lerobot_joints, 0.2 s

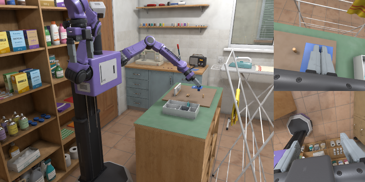R joints 161 -16 -68 84 70 -128 -16, 339 -467 534, 0 0 -100, 0 -100 0, 94. L joints 137 53 -2 81 7 -10 126, 628 552 152, 72 2 -69, 2 -100 0, 5. Torso joints 824. Base. Camera 956 -1130 690, -45 83 -33, 88 47 -2
{"right_j1.pos": 160.9, "right_j2.pos": -16.3, "right_j3.pos": -67.8, "right_j4.pos": 84.3, "right_j5.pos": 70.0, "right_j6.pos": -127.8, "right_j7.pos": -15.6, "right_grip.pos": 100, "left_j1.pos": 137.2, "left_j2.pos": 52.6, "left_j3.pos": -2.0, "left_j4.pos": 81.1, "left_j5.pos": 7.4, "left_j6.pos": -9.9, "left_j7.pos": 126.0, "left_grip.pos": 6, "t1.pos": 824.1, "forward.pos": 0.0, "left.pos": 0.0, "turn_left.pos": 0.0}

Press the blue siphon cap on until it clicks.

{"right_j1.pos": 160.9, "right_j2.pos": -16.3, "right_j3.pos": -67.8, "right_j4.pos": 84.3, "right_j5.pos": 70.0, "right_j6.pos": -127.9, "right_j7.pos": -15.6, "right_grip.pos": 100, "left_j1.pos": 144.3, "left_j2.pos": 48.7, "left_j3.pos": -6.6, "left_j4.pos": 96.1, "left_j5.pos": 6.7, "left_j6.pos": 1.5, "left_j7.pos": 124.5, "left_grip.pos": 0, "t1.pos": 824.1, "forward.pos": 0.0, "left.pos": 0.0, "turn_left.pos": 0.0}
